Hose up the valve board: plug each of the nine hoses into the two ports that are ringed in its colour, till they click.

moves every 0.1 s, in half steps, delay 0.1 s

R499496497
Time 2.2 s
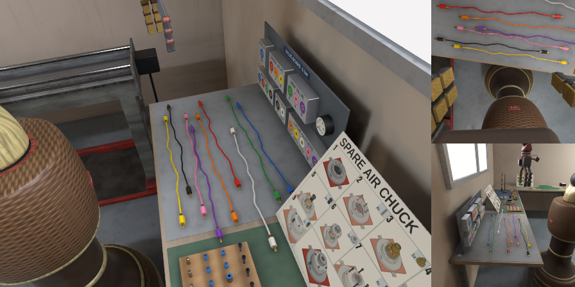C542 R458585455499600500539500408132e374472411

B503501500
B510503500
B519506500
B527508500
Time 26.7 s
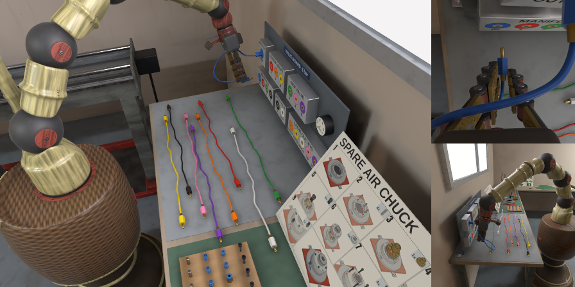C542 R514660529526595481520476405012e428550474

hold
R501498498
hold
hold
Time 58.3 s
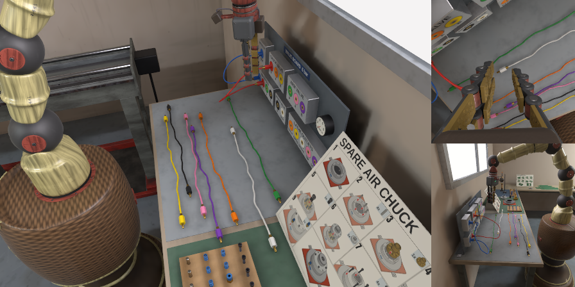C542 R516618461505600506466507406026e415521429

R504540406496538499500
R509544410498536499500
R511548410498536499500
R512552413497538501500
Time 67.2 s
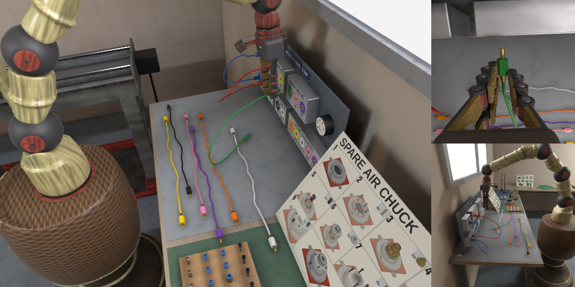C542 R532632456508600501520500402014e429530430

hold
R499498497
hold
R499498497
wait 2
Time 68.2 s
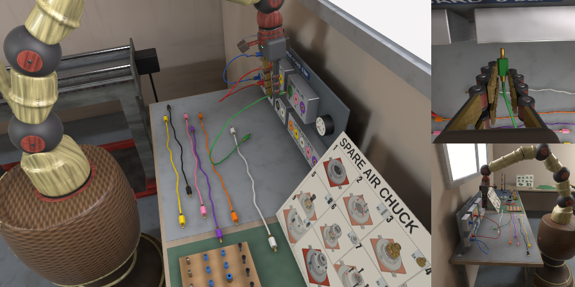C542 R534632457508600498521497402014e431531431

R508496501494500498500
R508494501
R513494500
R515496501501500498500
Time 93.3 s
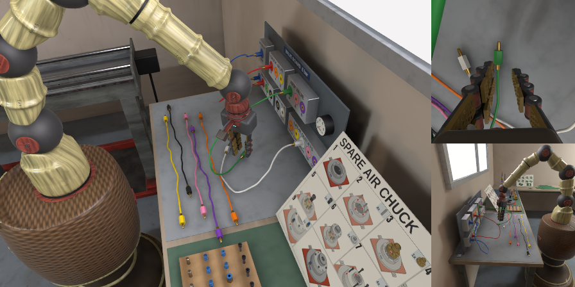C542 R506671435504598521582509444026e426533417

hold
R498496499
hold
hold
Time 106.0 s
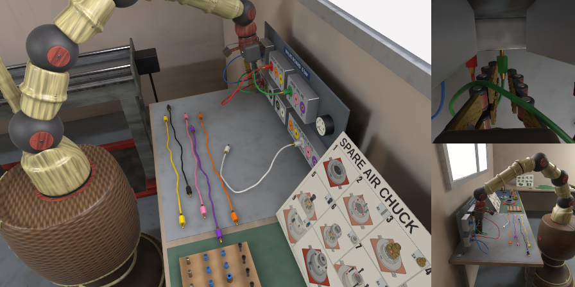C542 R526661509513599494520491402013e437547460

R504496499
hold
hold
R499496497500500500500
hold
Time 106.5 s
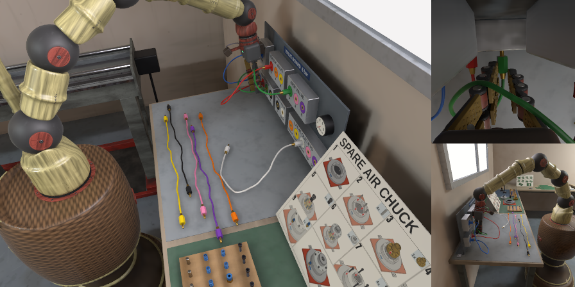C542 R526661509513599494520491402013e437548460

hold
hold
R499496497
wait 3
R499496497500500500510
hold
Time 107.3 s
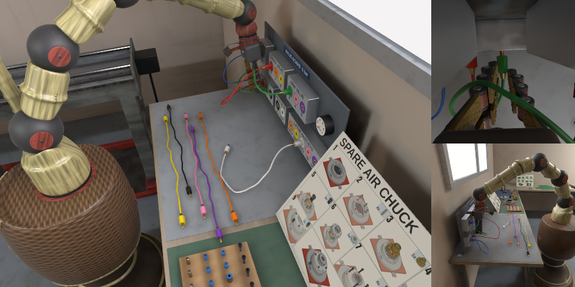C542 R526661509513599493520491402013e437548460

hold
hold
hold
hold
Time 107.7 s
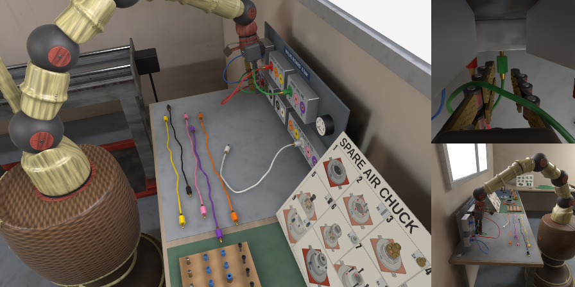C542 R526660509513599493520491402023e437548460

R499498497501500498500
R501500498502498488500
R501502498505498480500
R498502499505498479500
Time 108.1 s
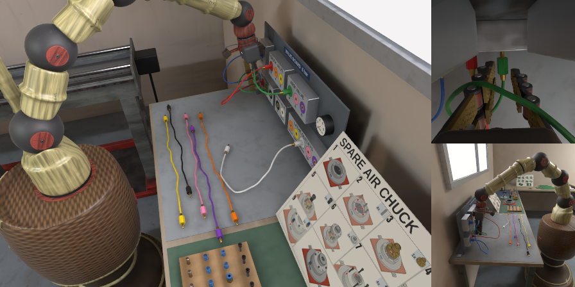C542 R526661509520598495520491402023e434545459

R496502499504498482500
R498500499501498490500
hold
hold
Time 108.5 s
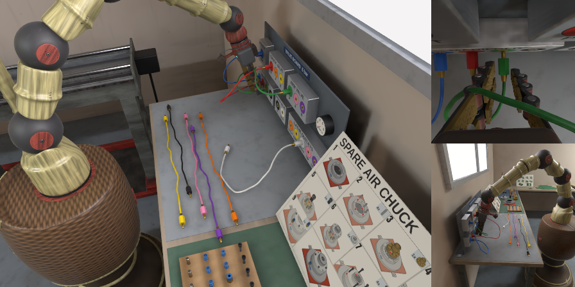C542 R526662509529596497520491402023e431543458

R499496497500500500477
R497496497
hold
hold
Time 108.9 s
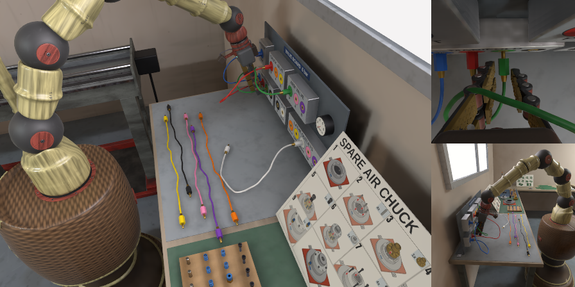C542 R526662509529596497520491402021e431543458

hold
hold
hold
hold
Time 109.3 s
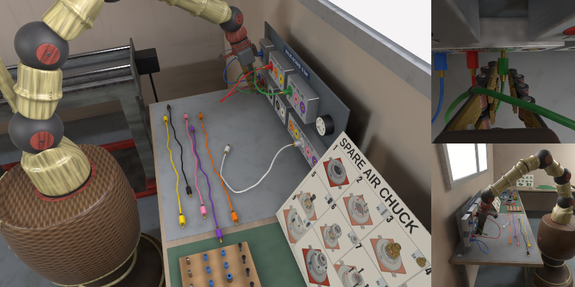C542 R526662509529596497520491402014e431543458

hold
hold
hold
hold
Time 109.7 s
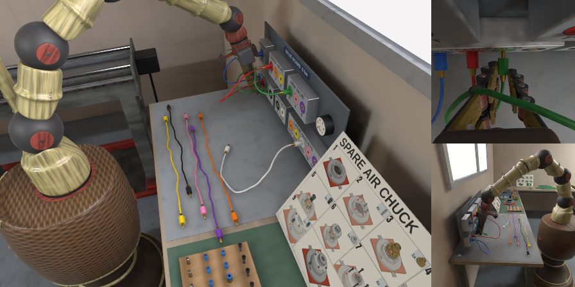C542 R526662509529596497520491402014e431543458

R503494497496496505500
R506492496491492507500
R509492499490492505500
R510492501492496497500
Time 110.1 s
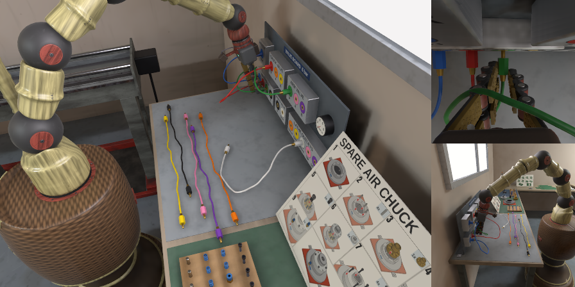C542 R526662509525597493524487404013e432545459

R516492503
R523488506504498495500
R528486506510496495500
R526486505513498494500
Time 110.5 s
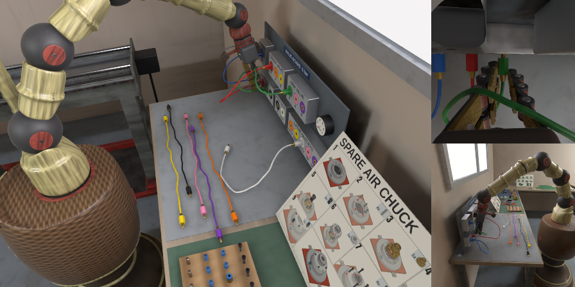C542 R527662509524597492525486404013e434546461

R528484506513498492500
R530484506515498493500
R530484506515498493500
R528486506513498492500
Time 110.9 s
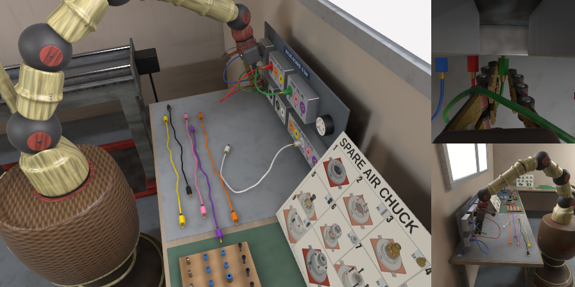C542 R528661509522597500526494403013e435546458

R518490502508500494500
R507494498503502497500
R499496496501502498500
R496500494
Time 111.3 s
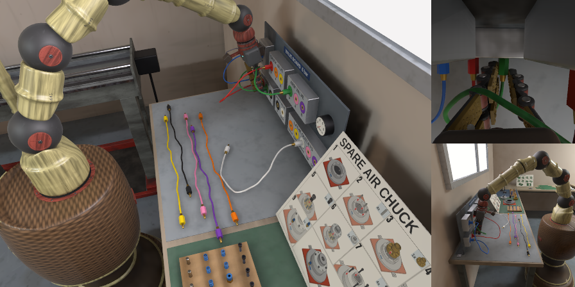C542 R528661510522597504525498403013e435545457

hold
R499498496
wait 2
R499498496500502500513
hold
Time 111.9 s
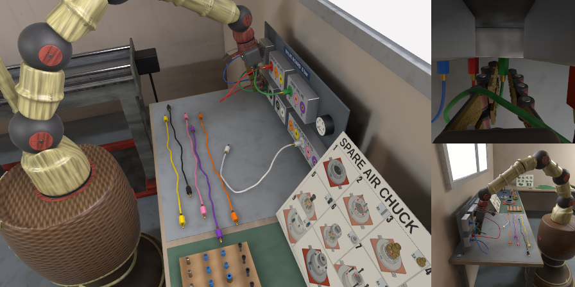C542 R528662510523597504525498403013e434544456

hold
hold
hold
R499496497500500500500
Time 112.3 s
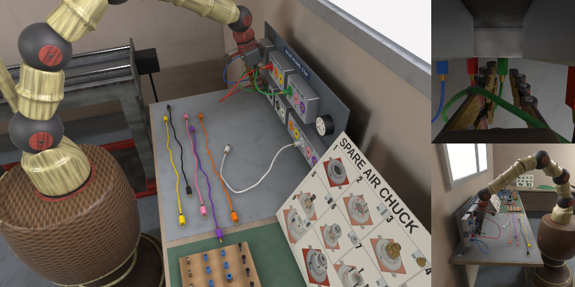C542 R528662509523597504525498403026e434544456

hold
hold
R495492496
R487482495
R470466494
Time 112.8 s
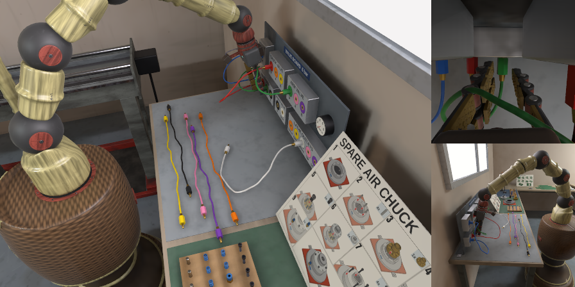C542 R528661509523597504525498403026e433543456

R453448490
R439432487
R431424486
R429422485
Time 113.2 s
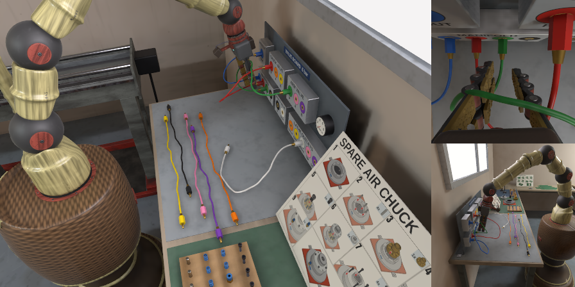C542 R519652507523597504525498403026e425535452

R428422483499498502500
R428426476499488502500
R427430468501476503500
R430444452502468505500
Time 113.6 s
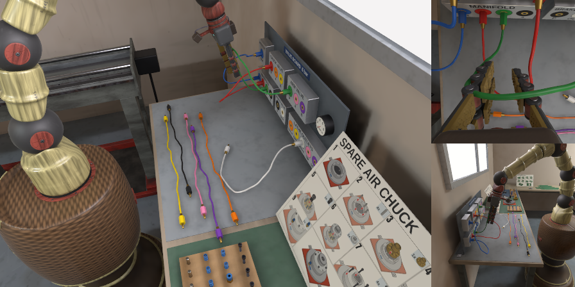C542 R504636504523597505528498404026e410524444

R435458432502466505500
R449488418501464504500
R465512409501462504500
R479534405501462504500
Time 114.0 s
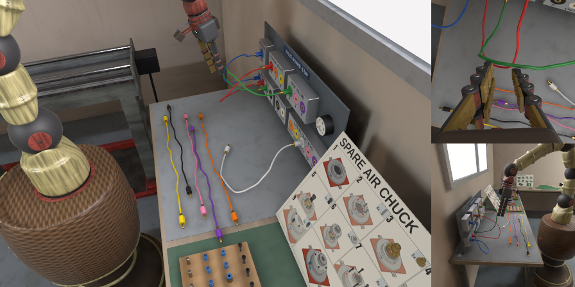C542 R489629488518597513554501416026e394517429

R490546407501464504500
R497554412501464504500
R502558416499464504500
R505562419499464504500
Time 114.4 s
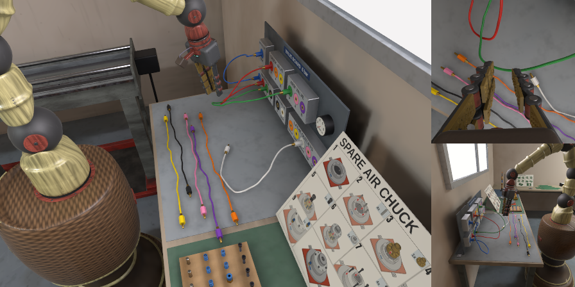C542 R488639469511598519575504434026e397518425

R509566422499464504500
R512570426499464504500
R514572431499464504500
R514572437499466502500
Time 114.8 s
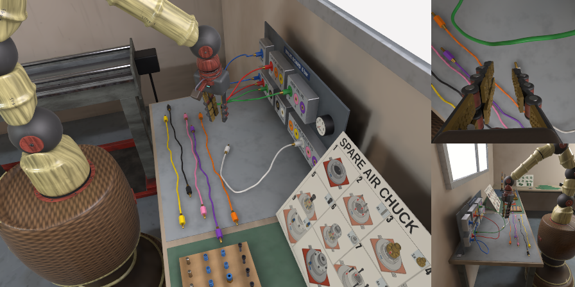C542 R490653455503598521588507454026e406522423

R512572447497474501500
R508560465498484499500
R503544486498492499500
R501520498
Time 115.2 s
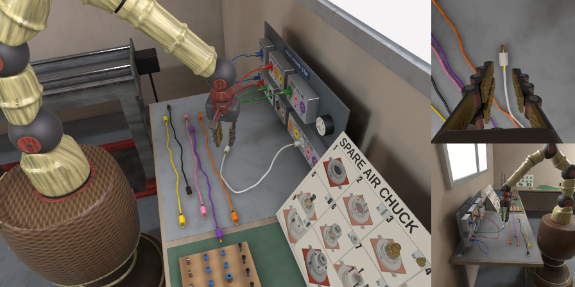C542 R493669443497598521596509473026e420530421

R497506501
hold
hold
hold
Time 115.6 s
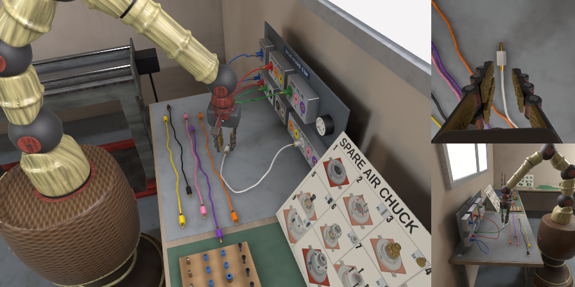C542 R493671443497598520596508473026e421530421

hold
hold
R497496501
hold
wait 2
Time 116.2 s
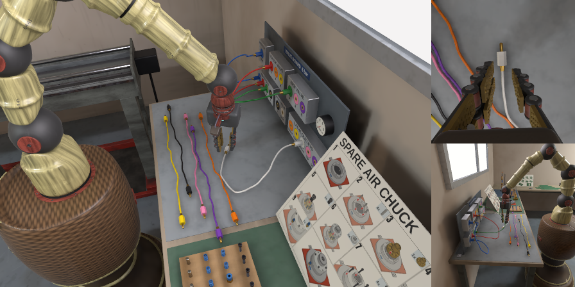C542 R493671444497598520596508473026e421530421

R497508503502500501495
R495520507
R495532509
R497534509
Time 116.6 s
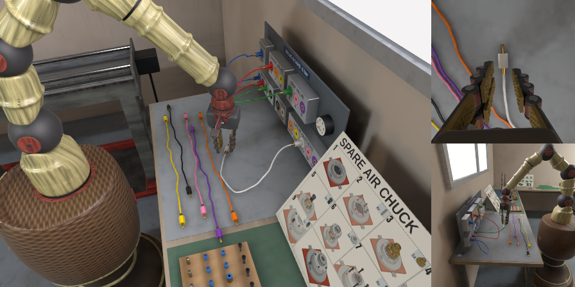C542 R493676445496598521596509473025e423532422

R498526506
R497514503
R497504501
hold
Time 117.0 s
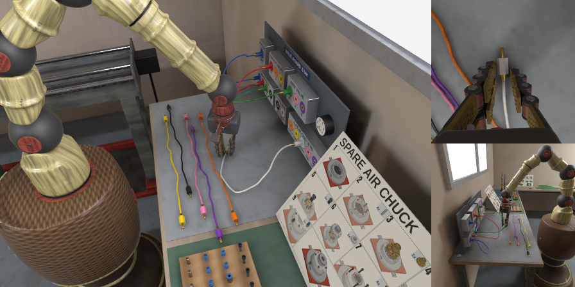C542 R493680446497598521596509473021e425534422

hold
R498502499500500500490
R498502499500500500490
R498502499500500500490
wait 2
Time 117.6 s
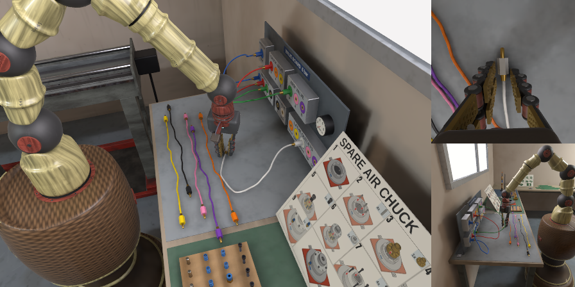C542 R493680446497598520596509473021e425534422

R496502499502498501480
R501500498
R501500498501500498500
hold
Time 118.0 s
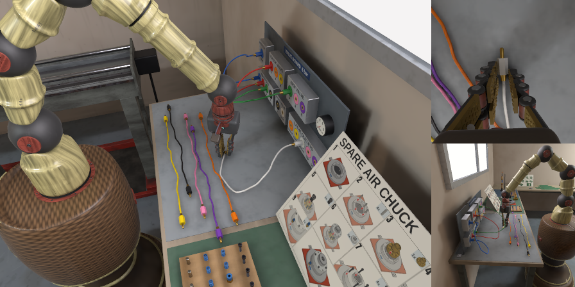C542 R492680446496598521596510474015e425534422

hold
hold
hold
hold
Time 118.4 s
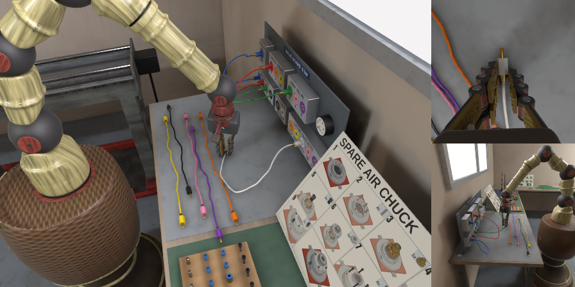C542 R493680446497598521596509473014e425534422

hold
R499488497
R499476496
R509462499500506500500
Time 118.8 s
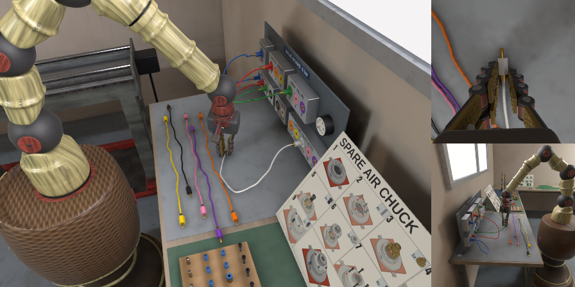C542 R493679446497598521596509473013e425533422

R517456506501512498500
R525460513499522496500
R529468519499530496500
R532472522499534496500
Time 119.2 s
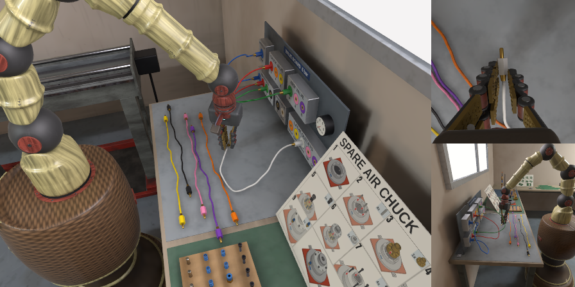C542 R496672447501598521593507464013e421530422

R534474525498536493500
R534476525498536493500
R532476524498536495500
R532478522498536495500
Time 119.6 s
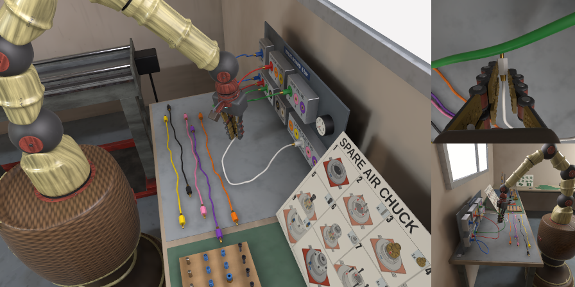C542 R505666453510598518579503438013e420529426

R534480523498536495500
R534482523498536495500
R534482523498536495500
R534482523496538494500
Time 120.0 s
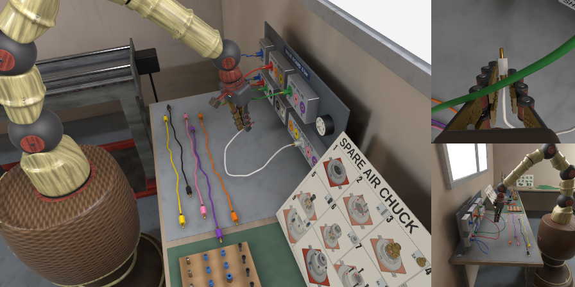C542 R511663458517598512562499422013e421529429

R534484523495538496500
R536486524495536496500
R537488522497536497500
R539490522497532497500
